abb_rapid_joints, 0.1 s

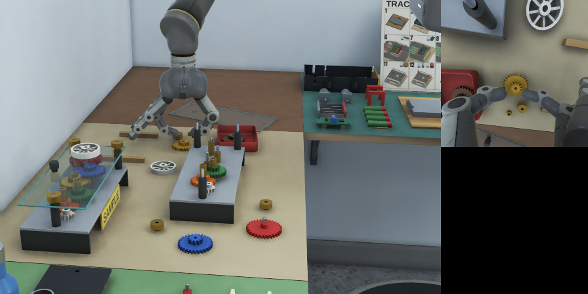R joints -2 69 -5 80 -2 36 -23, 670 -18 32, -1 -1 -100, 99 12 -1, 28, tips 0 -27 158, 30 124 157, 0 25 160, -30 124 158. Torso joints 899. Base. Camera 400 1452 603, 11 -92 -37, -99 -13 1
MoveAbsJ [-1.7,69.3,-4.7,80.0,-1.6,36.3,-22.5], vmax, fine, tool0;
g_MoveTo 28.2;
Set_thumb [0.0,-26.8,158.0];
Set_index [30.3,123.9,157.5];
Set_middle [0.0,24.7,160.4];
Set_ring [-30.3,123.8,157.9];
Set_torso [899.3];
Set_base [0.0,0.0,0.0];

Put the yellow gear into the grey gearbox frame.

MoveAbsJ [-1.1,69.8,-3.9,79.4,-2.1,36.1,-24.1], vmax, fine, tool0;
g_MoveTo 28.4;
Set_thumb [0.0,-26.5,158.0];
Set_index [30.3,124.7,157.1];
Set_middle [0.0,25.1,160.4];
Set_ring [-30.3,125.8,155.9];
Set_base [0.2,0.0,0.0];
